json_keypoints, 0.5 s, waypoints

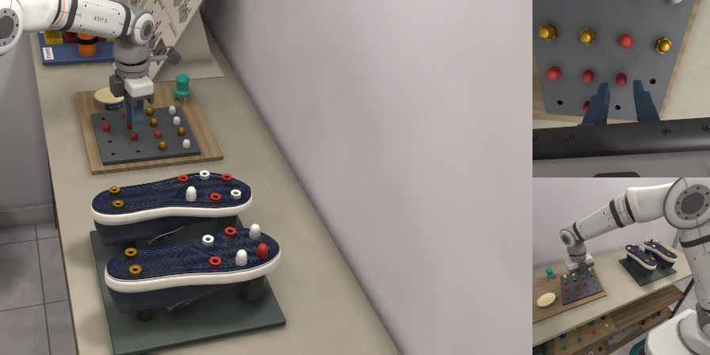R 478 381 845, 0 -1 -100, 21 -98 1, 28. Base. Camera 281 -868 1663, 30 74 -60, 95 -31 10
{"arm": {"points": [477.3, 381.5, 965.0, 472.6, 404.5, 844.9, 482.6, 357.3, 845.2]}, "base": [0.0, 0.0, 0.000]}

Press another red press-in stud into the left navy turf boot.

{"arm": {"points": [476.6, 381.1, 940.7, 471.9, 404.5, 820.7, 481.9, 357.4, 820.8]}, "base": [-0.1, 0.0, 0.000]}
